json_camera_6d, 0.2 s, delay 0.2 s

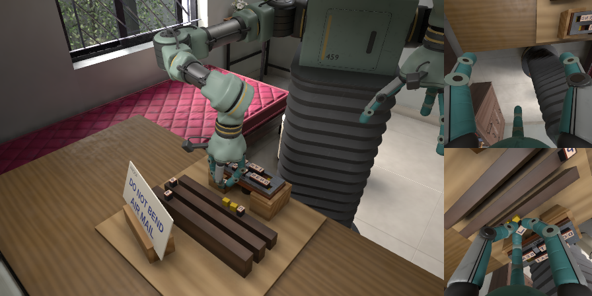R 2 83 790, -8 80 59, 32 -54 78, 11, tips 0 -8 147, 15 7 149, -15 6 148. L 366 -47 613, 0 81 58, -95 -18 24, 142, tips 0 82 147, 71 -41 147, -71 -41 147. Base. Camera 659, 0 -82 -58
{"right": {"position": [0.002, 0.083, 0.790], "rotation": [-0.945, -0.250, 0.209, 0.316, -0.545, 0.777], "gripper": 0.011, "thumb": [0.000, -0.008, 0.147], "index": [0.015, 0.007, 0.149], "middle": [-0.015, 0.006, 0.148]}, "left": {"position": [0.366, -0.047, 0.613], "rotation": [-0.297, 0.553, -0.778, -0.955, -0.175, 0.240], "gripper": 0.142, "thumb": [0.000, 0.082, 0.147], "index": [0.071, -0.041, 0.147], "middle": [-0.071, -0.041, 0.147]}, "base": [0.000, 0.000, 0.000]}

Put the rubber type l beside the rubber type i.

{"right": {"position": [0.090, 0.051, 0.822], "rotation": [-0.862, 0.111, -0.494, -0.473, -0.525, 0.707], "gripper": 0.000, "thumb": [0.000, -0.008, 0.147], "index": [0.007, 0.006, 0.146], "middle": [-0.006, 0.004, 0.145]}, "left": {"position": [0.366, -0.046, 0.612], "rotation": [-0.297, 0.554, -0.778, -0.955, -0.175, 0.240], "gripper": 0.142, "thumb": [0.000, 0.082, 0.147], "index": [0.071, -0.041, 0.147], "middle": [-0.071, -0.041, 0.147]}, "base": [0.000, 0.000, 0.000]}
